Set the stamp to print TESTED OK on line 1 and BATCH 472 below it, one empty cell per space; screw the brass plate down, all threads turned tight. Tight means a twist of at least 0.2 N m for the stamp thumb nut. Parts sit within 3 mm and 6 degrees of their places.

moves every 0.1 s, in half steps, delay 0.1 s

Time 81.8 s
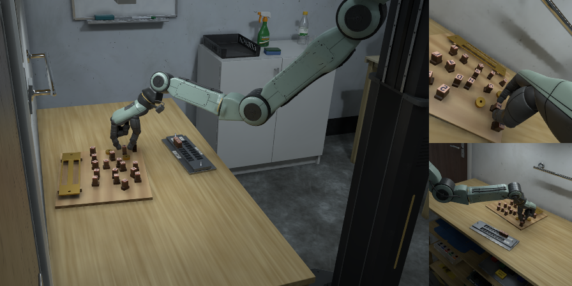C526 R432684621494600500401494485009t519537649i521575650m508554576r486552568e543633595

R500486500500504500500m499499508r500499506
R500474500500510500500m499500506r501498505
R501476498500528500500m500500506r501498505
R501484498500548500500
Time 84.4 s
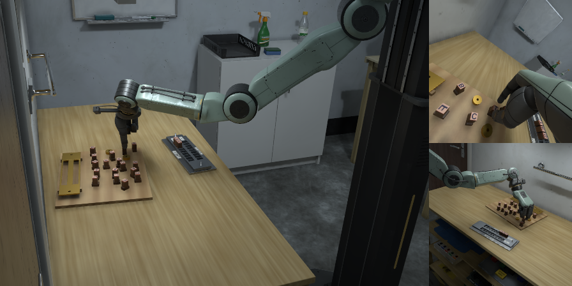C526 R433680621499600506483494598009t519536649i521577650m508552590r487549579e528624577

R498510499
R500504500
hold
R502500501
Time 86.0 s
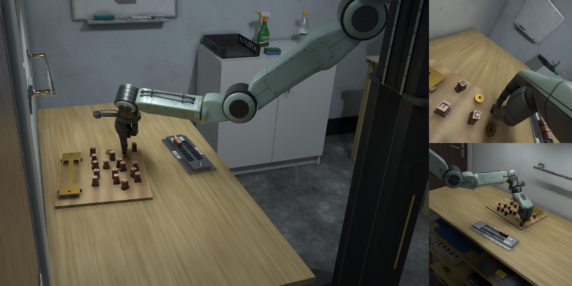C526 R433683621499600506483494598001t520542648i521571650m508552586r487549576e528624577

R512460501503484499500m500500496r500500497
R525468502501472498500m500500496r500500497
R531472504502466497500m500500496r500501497
R537478505504462498500
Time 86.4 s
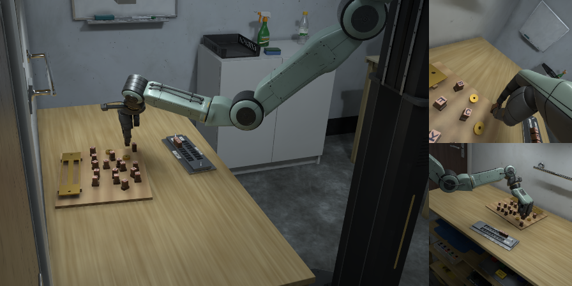C526 R436675621499600507468493594001t520542648i522572650m508552581r487549572e533629577

R546486507506454499500m500500496r500501497
R554492509506450499500
R559494508504448501500
R561496509504442501500m500502498r499502499
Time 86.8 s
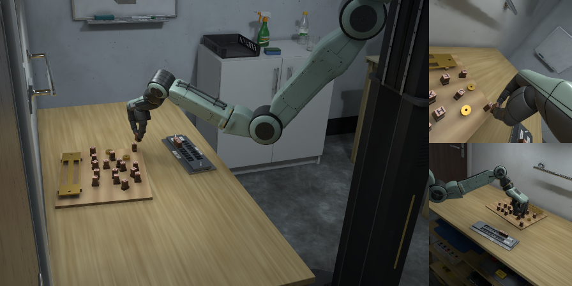C526 R446671623497599511437489577001t520542648i522572650m508552577r487550569e549641578

R563498510506440499500
R560500511504440501500
R558502510503442502500
R558502510503444502500
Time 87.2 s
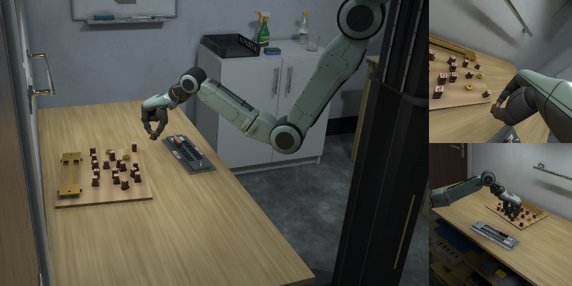C526 R459671625491599513410487541002t520542648i522572650m508554576r486552568e566649581

R560504511503444502500
R560506511503442502500
R564512512503442502500
R568516514502440501500
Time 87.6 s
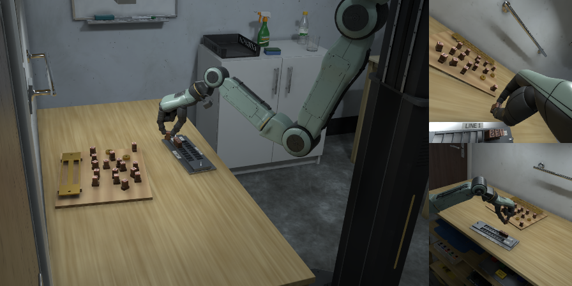C526 R472671627483598511401483498002t520542648i522572650m508554576r486552568e577653583

R557526512501448503500
R536538507501462503500
R519540503499476502500
R506526502
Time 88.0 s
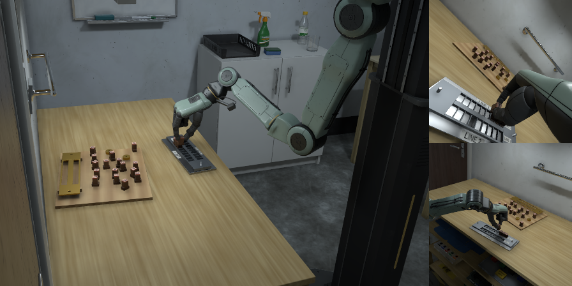C526 R483678629477597506408481465002t520542648i522572650m508554576r486552568e582653586

R502512501
R500502500501500498500
R500500500
hold
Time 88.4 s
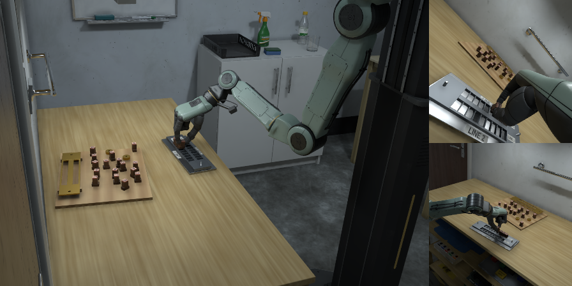C526 R483680629477597506409481463002t520542648i522572650m508554576r486552568e583653586

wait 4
R498502503
R498502506499498502500
R499504504
R502506501
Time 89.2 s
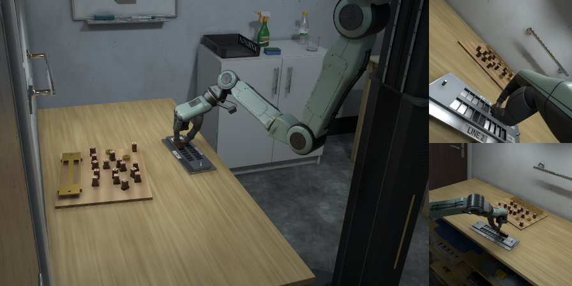C526 R483680630477597505409481462002t520542648i522572650m508554576r486552568e582653587

R504506501
R504504501501500498500
R500502500503500492500
R496502499506500487500
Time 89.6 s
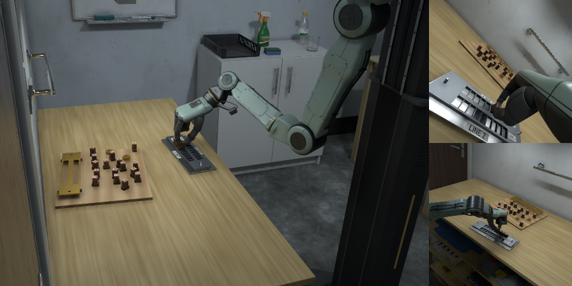C526 R483682630477597505409481462002t520542648i522572650m508554576r486552568e582653586

R494502498507502486500
R493502496506502487500
R498500496
R501500496499500497500
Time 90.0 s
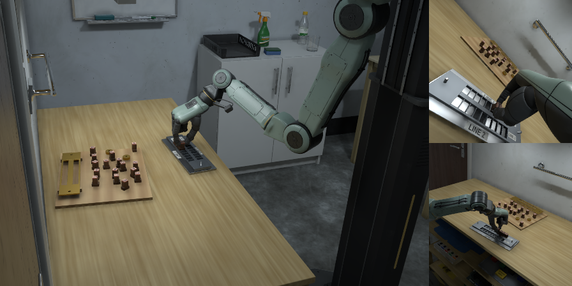C526 R483682630487599510408491462002t520542648i522572650m508554576r486552568e579652587

R498502499493500496500
R497502505487500494500
R496504507484500492500
R496504507484500492500
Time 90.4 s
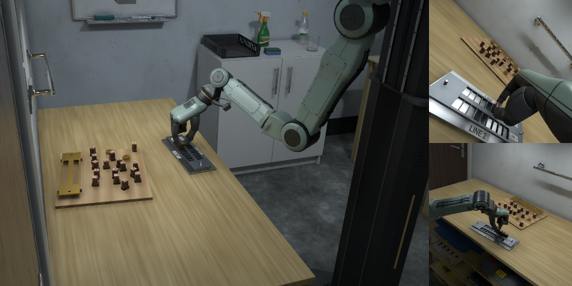C526 R482683630490599505408493463002t520542648i522572650m508554576r486552568e577651589

R497504505
hold
hold
R501498498500500500500
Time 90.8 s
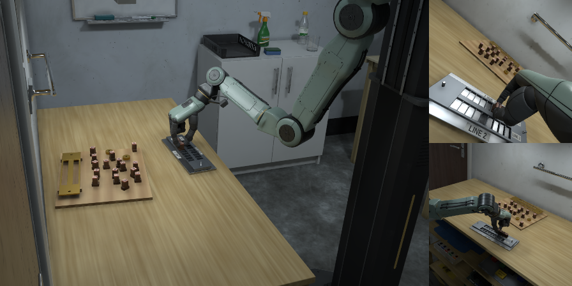C526 R482683631494600498407494463002t520542648i522572650m508554576r486552568e574650593

R500500500t501505499i501495499
Rt500502500i500498500
R500502500t500499500i500501500
R500504500
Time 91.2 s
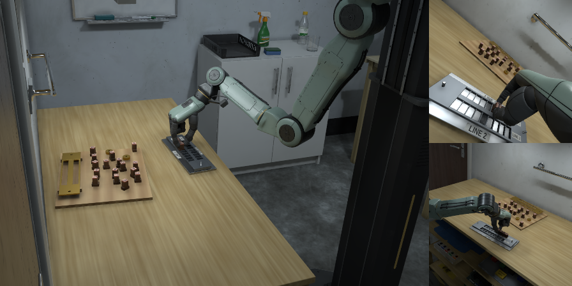C526 R482683630494600498407494463002t520542648i522572650m508554576r486552568e574650593

Rt500499500
Rt500499500i500501500
R500496500t500497500i499503500
R500490500
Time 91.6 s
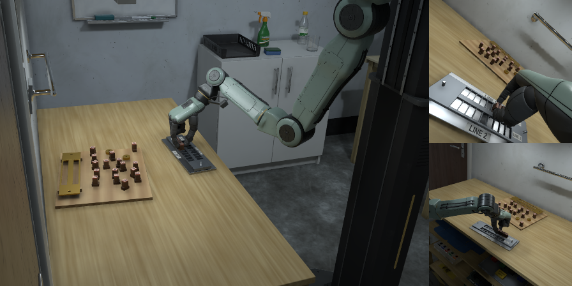C526 R482684631494600498407494463005t519540649i522573650m508554576r486552568e574650592

R500482500t500497500m500500502r500499503
R496474492500504500500t500498500m500496505r500498507
R489468481500510500500m500500507r501497508
R475474455500520500500t500499500m500498506r501498507
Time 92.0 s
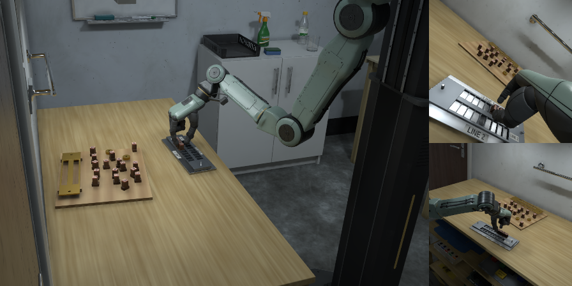C526 R481680630494600498407493464009t519537649i521576650m508553578r486551571e574650593

R459484427500530500500m500501507r500499505
R449492411500538500500m500500506r500500503
R445494406500544500500m499501506r500500502
R448496405499546502500m499500503
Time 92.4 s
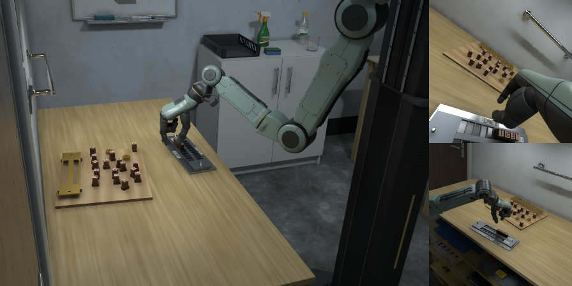C526 R473676616494600499401494485009t519536648i521576650m508552586r486548579e575652584

R448498408499546502500
R447498407500546500500
R445498406502546501500
R446500404501546503500
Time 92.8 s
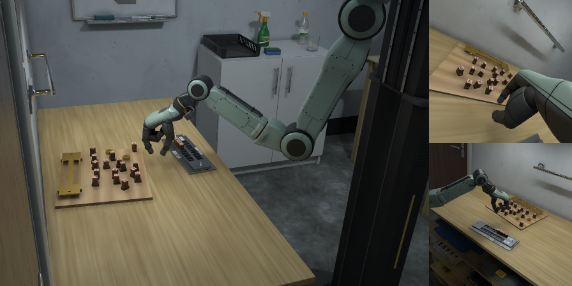C526 R462676596495600501402495520009t519536648i521576650m508552589r487548579e573652575

R444502403499546502500
R445502406500544500500
R447506410500542500500
R456510425500532500500
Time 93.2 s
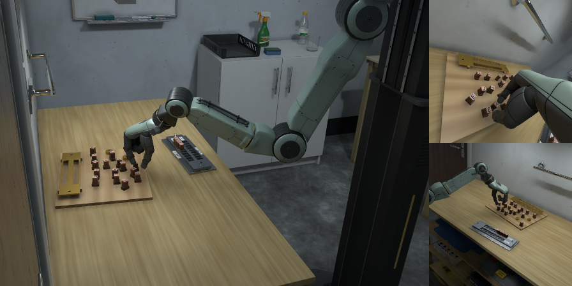C526 R450676575495600503415494552009t519536648i521576650m508552589r487548579e562649565

R470514447500522500500
R486514471499512502500
R497510491499504502500
hold
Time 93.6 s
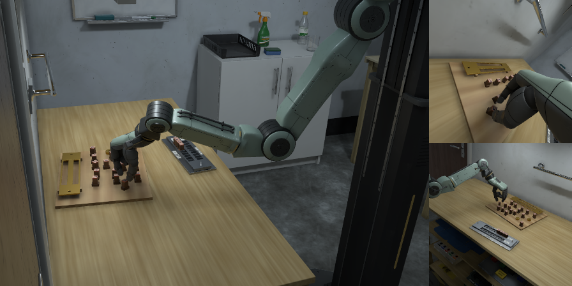C526 R443679562496600505426494567009t519536648i521576650m508552589r487548579e553644558

hold
R499500502
hold
hold
R501510503
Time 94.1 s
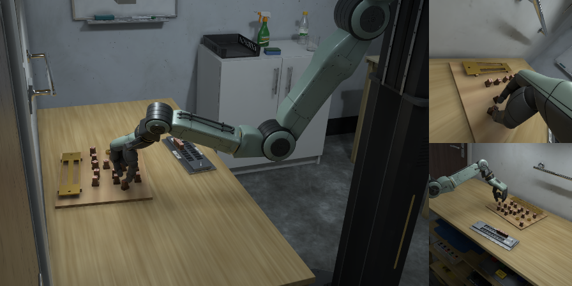C526 R443679562496600504426494567009t519536648i521576650m508552589r487548579e553644558

R499522502
R500520500
R500512500
hold
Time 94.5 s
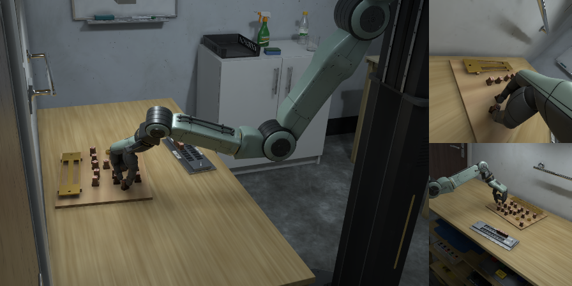C526 R443683562496600504426494567009t519536648i521576650m508552589r487548579e554644558

hold
hold
Rt500503500i500497500
Rt500504500i500495500
R501500498t500504500
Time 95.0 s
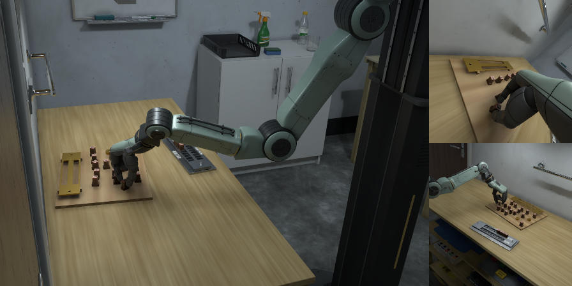C526 R443683562496600504426494567008t519537649i521576650m508552589r487548579e554644558

Rt500504500i500495500
Rt500504500i501495500
Rt500501499i500498499
Rt501505498i501495498m500500498r500500498
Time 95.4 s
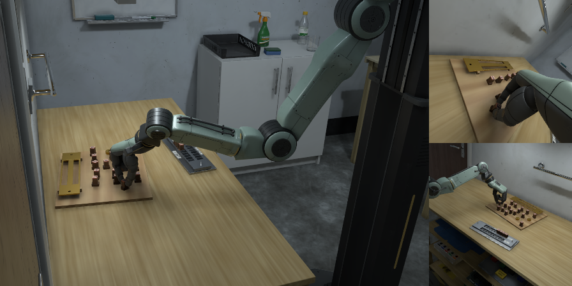C526 R443683562495600504426494567003t519540649i521571651m508552589r487548579e554644558

Rt501507497i501493497m501500496r500500496
R500490500
R500472500m500500496r500500496
R500460500500484500500t501507499m500500496r500500497
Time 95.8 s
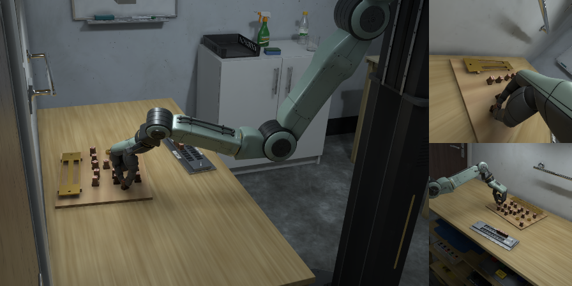C526 R443683562496600504426494567002t519540648i521570650m508552586r487549576e554644558

R500456500500456500500m500500496r500500497
R499470502500438500500m500500496r500501497
R501496503500434500500
R502518501498438499500t501507498m500500496r500501497
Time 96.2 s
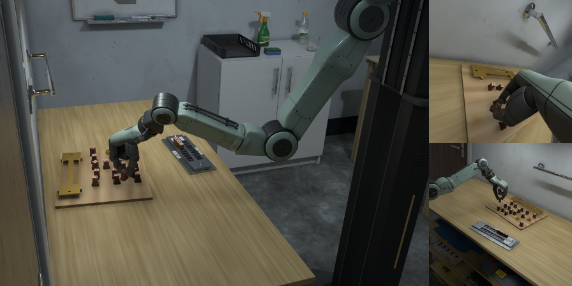C526 R443675562495600503410494544002t519541649i521570650m508552581r487549572e556646561

R500534500498452499500
R498538499499468502500m500501497r500501497
R500532500499484502500
R502520501
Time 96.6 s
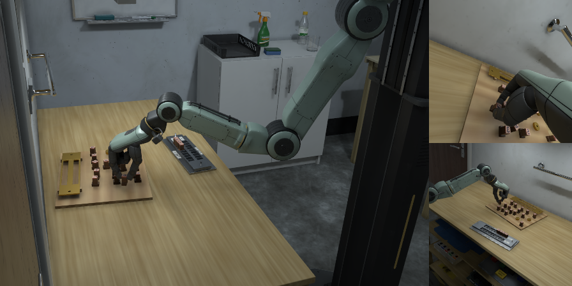C526 R443680562494600501401494509002t519541648i521570650m508553577r487550569e559647566

R500510500m500501499r499501499
R500506500
hold
hold
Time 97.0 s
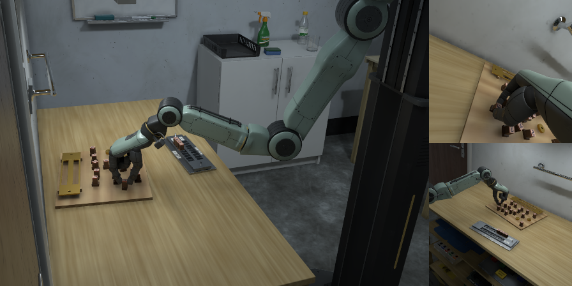C526 R443684562494600501400494507002t519541648i521570650m508554576r486551567e560648566

hold
Rt500503499i500497499
Rt500499500i500501500
hold
Rt500499500
Rt500499500i500501500
Rt500498500
Rt500497500i499504500
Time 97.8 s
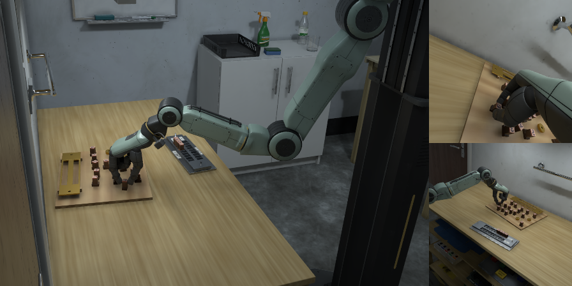C526 R443684562494600501400494507005t519539648i521572650m508554576r486551567e560648566

Ri499503500m500500501r500499501
Rm500498505r500498506
Ri500501500m500496507
R501492498500502500500i500501500m500499505r501499507
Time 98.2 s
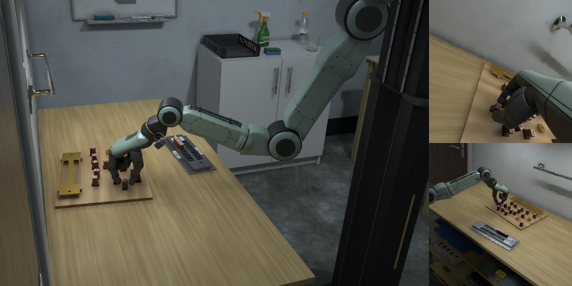C526 R443684562494600501400494507009t519536648i521575650m508554577r486550569e560648566

R501478498500508500500m500500504r501499506
R500474500500524500500m500500503r501499506
R498480499500546500500m500500503
R499486497500560500500m500500503r500500502
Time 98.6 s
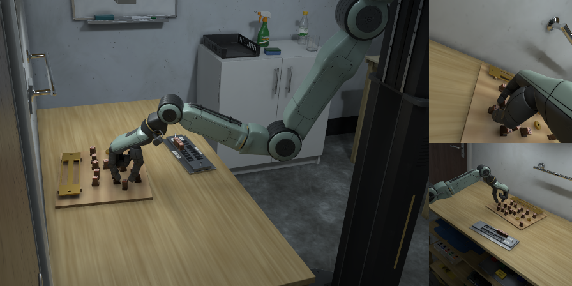C526 R443680562494600501401494516009t519536648i521577650m508552584r487548578e560648565

R498490499501566498500m500500503
R498490499501570498500
R500488500501572498500m499500503
R501490498503574499500m499501502
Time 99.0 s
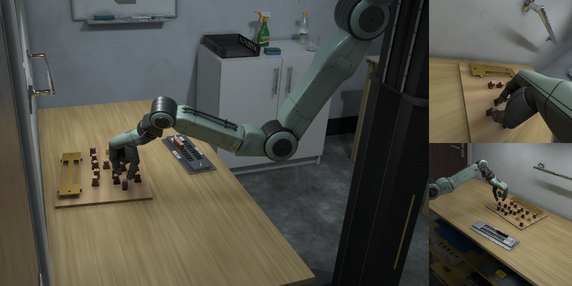C526 R443677562495600503420495560009t519536648i521577650m508551587r487548580e554645559

R499496497503574499500
R499504497501572498500m500501501
R498508499501570498500
R500510500501562498500
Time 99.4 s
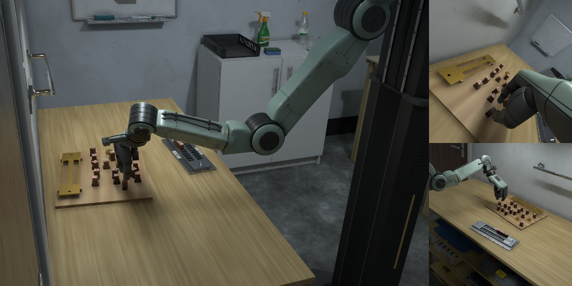C526 R443677562498600505464494593009t519536648i521577650m508552589r487548580e542636552

R500508500501550498500
R500506500500536500500
R500506500500518500500
hold
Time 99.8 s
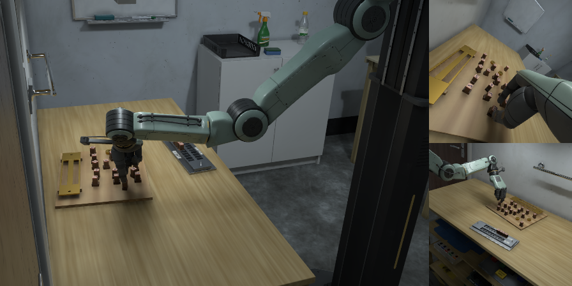C526 R443679562500600506502494600009t519536648i521577650m508552590r487548580e530624549

R500502500498500499500
hold
hold
hold
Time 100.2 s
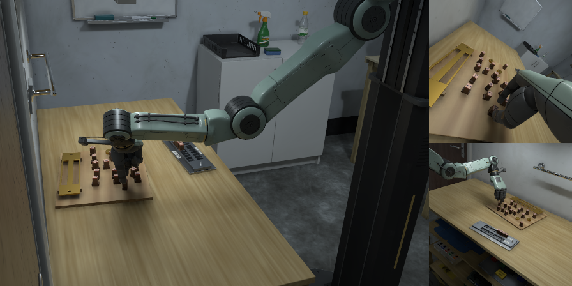C526 R443679562501600506504494600009t519536648i521577650m508552590r487548580e529623549

hold
R502512501500502500500
R501522503
R499520502500502500500
R498512499
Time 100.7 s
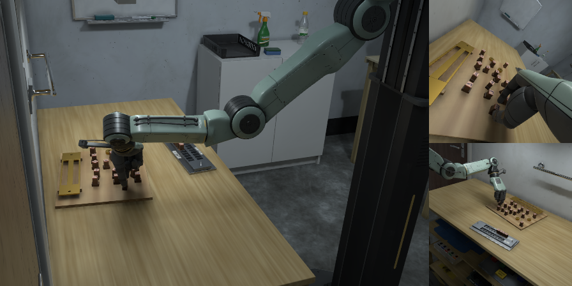C526 R443682562501600506505494600009t519536648i521577650m508552590r487548580e529623549

hold
hold
R502500501
hold
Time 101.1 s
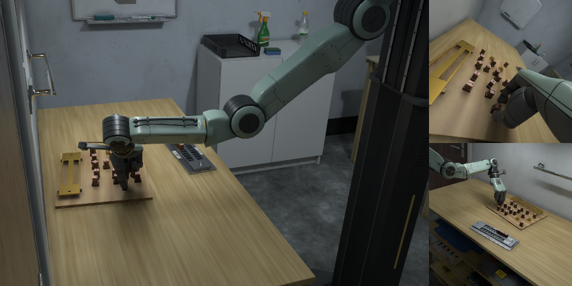C526 R443683562501600506506494600009t519536648i521577650m508552590r487548580e528623549

Rt500501500i500499500
Rt500504500i500496500
hold
Rt500504500i500495500
Rt500504500i500495500
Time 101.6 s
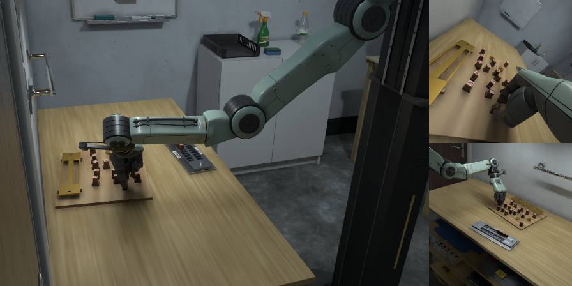C526 R443683562501600506506494600005t519539648i521574650m508552590r487548580e529623549

Rt500504500
Rt500502499i500498499
Rt501505498i501494498m500500497r500500497
R500498500t501507497i501493497m500500496r500500496
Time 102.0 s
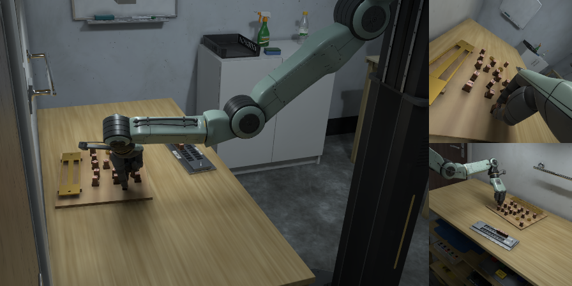C526 R443683562501600506506494600002t519541649i521572651m508552590r487548580e529623549

R500480500501498498500i501493498
R501462503501496498500t501507498i501493498m500500496r500500496
R508462513503486499500m500500496
R518470527503474499500m500500496r500500497
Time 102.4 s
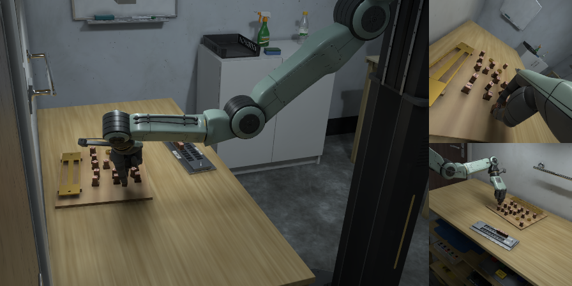C526 R443679562501600506504494600001t519541648i521571650m508553585r487548575e529623549

R524474533501468498500m500500496r500501497
R526476537502466497500
R529484543504462498500m500500496r500501497
R533492551506456499500
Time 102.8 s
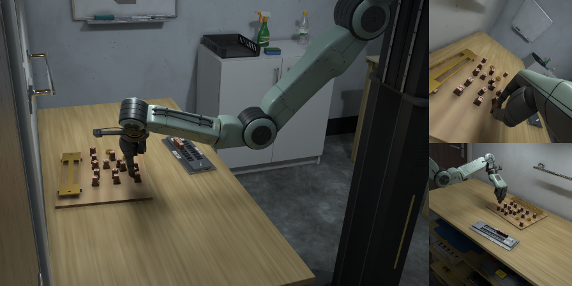C526 R448673569501600508482493598002t519541648i521571650m508553580r487549571e539634553

R538496554506454499500m500500497r500501497
R542496559506448499500m500501497
R543496562506442499500
R545498563506440499500r499501499
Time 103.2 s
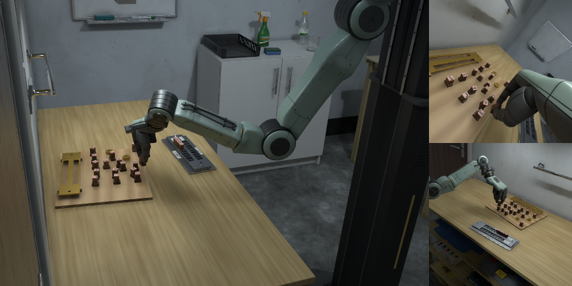C526 R455671581499599511448490585002t519541648i521571650m508553577r487550568e556646561

R544500560504442501500
R544500560504444501500
R541500558506446502500
R539502557505446503500
